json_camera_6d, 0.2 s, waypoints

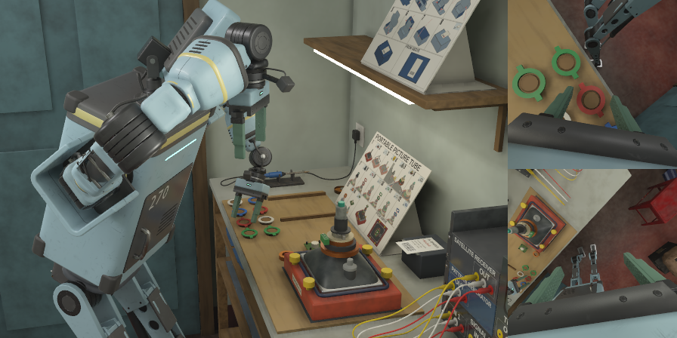R -6 -52 1312, 2 94 34, -34 33 -88, 110. L -33 160 2152, -26 96 -9, -84 -18 52, 68. Base. Camera 926, -2 -94 -34
{"right": {"position": [-0.006, -0.052, 1.312], "rotation": [0.940, 0.100, -0.328, -0.342, 0.329, -0.880], "gripper": 0.110}, "left": {"position": [-0.033, 0.160, 2.152], "rotation": [-0.480, -0.213, -0.851, -0.836, -0.182, 0.518], "gripper": 0.068}, "base": [0.000, 0.000, 0.000]}

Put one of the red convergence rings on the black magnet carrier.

{"right": {"position": [-0.007, -0.052, 1.312], "rotation": [0.939, 0.100, -0.328, -0.342, 0.329, -0.880], "gripper": 0.110}, "left": {"position": [-0.033, 0.168, 2.155], "rotation": [-0.481, -0.212, -0.851, -0.836, -0.181, 0.518], "gripper": 0.068}, "base": [0.000, 0.000, 0.000]}
